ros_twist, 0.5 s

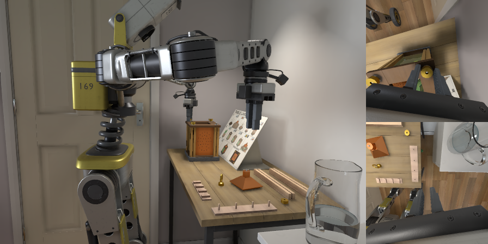R 450 -224 1087, 0 0 -100, 38 -92 0, 16. L 314 558 998, 0 0 -100, 33 94 0, 31. Base. Camera 219 -959 1199, 4 99 -14, 100 -4 2

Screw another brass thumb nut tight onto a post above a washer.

right_twist: {linear: {x: 0.000, y: 0.000, z: 0.000}, angular: {x: 0.00, y: 0.00, z: 0.00}}
right_gripper: {position: 0.016}
left_twist: {linear: {x: 0.000, y: 0.000, z: 0.001}, angular: {x: -0.01, y: 0.00, z: 0.03}}
left_gripper: {position: 0.012}
cmd_vel: {linear: {x: 0.000, y: 0.000}, angular: {z: 0.000}}
